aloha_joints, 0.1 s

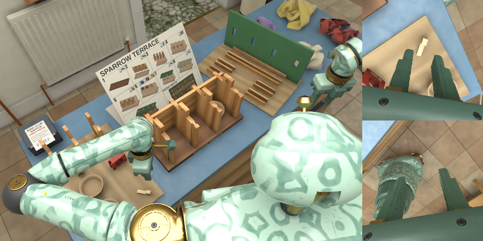R joints 107 65 -96 112 -120 115 10, 415 -322 264, 1 0 -100, -1 -100 0, 44. L joints 85 69 -93 136 120 -103 -4, 293 263 156, -12 -4 -99, -97 23 11, 26. Torso joints 425. Base. Camera -79 210 1005, 55 -8 -83, -14 -99 0
[1.482, 1.208, -1.615, 2.369, 2.086, -1.801, -0.074, 0.24, 1.871, 1.136, -1.676, 1.958, -2.103, 2.000, 0.167, 0.40, 0.425, 0.000, 0.000, 0.000]

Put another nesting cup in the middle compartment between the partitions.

[1.412, 1.343, -1.619, 2.336, 2.059, -1.808, -0.338, 0.24, 1.872, 1.135, -1.676, 1.958, -2.104, 2.001, 0.167, 0.40, 0.425, 0.000, 0.000, 0.000]
